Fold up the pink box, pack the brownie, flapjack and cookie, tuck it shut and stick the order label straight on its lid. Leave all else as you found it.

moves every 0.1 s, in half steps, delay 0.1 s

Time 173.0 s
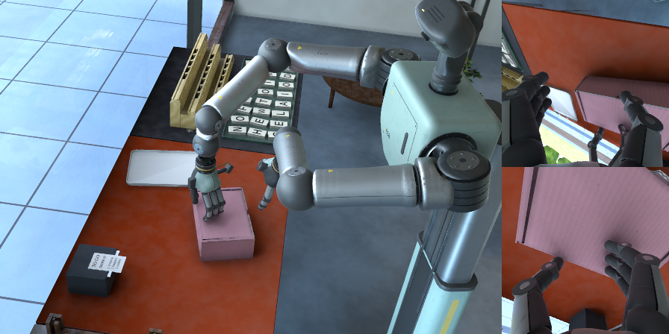C537 R489813605501600497564497424065t500456645i523537647m500539646r477539646e534706654 L536802624478587544490543410111t500565645i523437646m500437647r477437646e544719519

Ri500501500
Rt500504499
Rt500505499
Rr500498501 L502498496
Rt500505499i500501500
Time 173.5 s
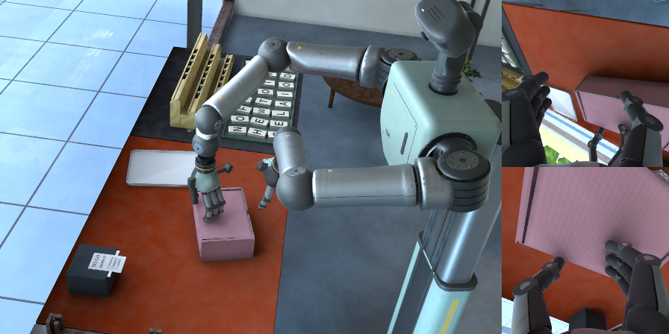C537 R489813605501600497565497424063t500458645i523538646m500539646r477539646e534706654 L536802624478587544490543410111t500565645i523437646m500437647r477437646e544719519

Rt500506499
Rm500498500r500497501 L502498498
hold
Rt500506500m500497501
R506506501t500504500i500503500m500499501r500499501 L505484474506494503500t500496500i500504500m500503500r500504500
R506494501 L510460433516486504500t500493500i500507500m500506500r500508500
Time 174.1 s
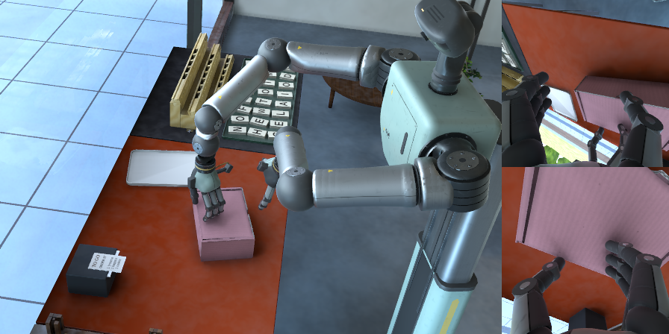C537 R489813605501600496565497424063t500459645i523539646m500540647r477540647e534706654 L536801622477586545491544411110t500564645i523438646m500437647r477438646e543719516

R506474499i500501500m500499500 L500450401524482505500t500490500i500510500m500509500r500510500e498494365
R505450495t500501500 L476460396526480505500t500490500i500511500m500510500r500511500e510498354
R504444500495510493500t500503500i500496500m500497500r500497500 L452478401528478505500i500511500m500511500r500511500e527510358
R506460513482528480500t500506500i500493500m500493499r500494499 L430496409528478505500t500494500i500511500m500511500r500512500
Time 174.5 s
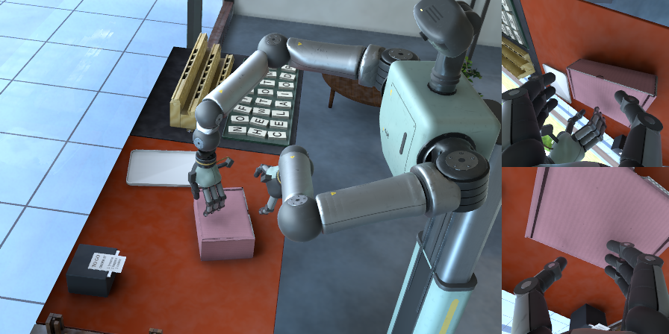C537 R490804606505600495560493420057t500462645i523538646m500537647r477537647e535702656 L529792599464575556504561421086t500554645i523452646m500450647r477453646e546719486

R503474523473542471500t500509500i500490500m500490499r500491499 L418504413528478505500t500494500i500511500m500511500r500512500
R503480527470546468500t500511500i500489500m500489500r500489500 L414506415526478503500t500493499i500512500m500511499r500512500
R503480523470546468500t500512500i500488500m500489500r500488500 L410506410528478505500t500492499i500512500m500512499r500511500e555520412
R508478521470546466500t500510500i500488500m500490500r500489500e507510511 L412504411527478507500t500491500i500512500m500512500r500511500e553518426
